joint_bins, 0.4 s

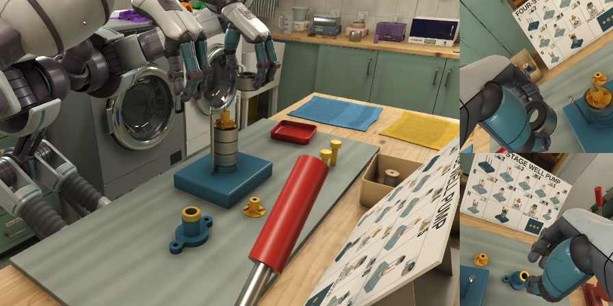R joints 149 57 -74 114 -104 114 -100, 673 -293 1181, 2 0 -100, 85 -53 2, 22, tips 22 37 153, 34 80 154, 9 80 154. L joints 148 29 -80 105 81 -88 62, 713 -47 1145, 0 0 -100, -97 25 0, 50, tips 21 -21 153, 34 -92 154, 9 -92 154. Torso joints 270. Camera 988 -890 1374, -32 84 -44, 93 36 1

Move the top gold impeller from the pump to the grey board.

134 107 119 126 133 111 125 51 127 127 129 128 129 128 128 129 128 109 154 120 151 112 143 127 75 128 128 128 128 128 128 128 128 128 127
